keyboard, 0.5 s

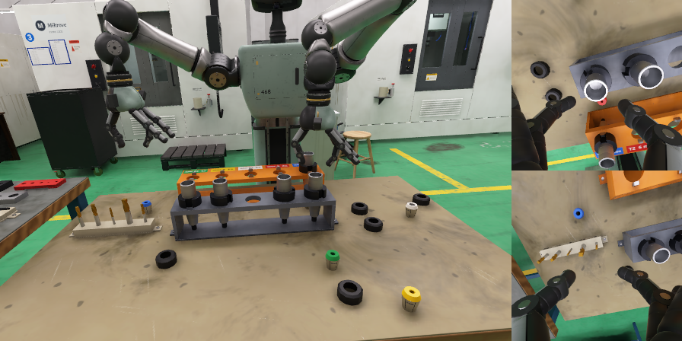R -345 182 727, 1 100 -1, 99 -1 -11, 54, tips 0 -37 144, 23 102 129, 0 35 146, -23 101 131. L 151 248 699, -1 100 0, -96 -1 28, 54, tips 0 37 145, 23 -101 130, 0 -35 147, -23 -101 130. Base. Camera 450, -2 36 93, 100 5 0

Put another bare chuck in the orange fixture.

L> f24 w1
